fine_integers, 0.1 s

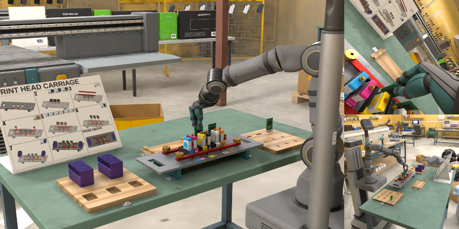R 469 136 949, 7 -12 -99, 99 -6 8, 0, tips 13 34 105, 21 42 105, 4 43 105. Base. Camera -693 1029 1390, 80 -54 -26, -56 -83 -1
46864,13575,94931,21969,20486,-512,0,1273,3360,10486,2107,4180,10525,421,4349,10545,0,0,0

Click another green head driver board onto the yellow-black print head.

46902,13540,94319,21967,20486,-519,0,1973,7160,7986,1340,2157,9411,292,2546,9346,-16,2,0
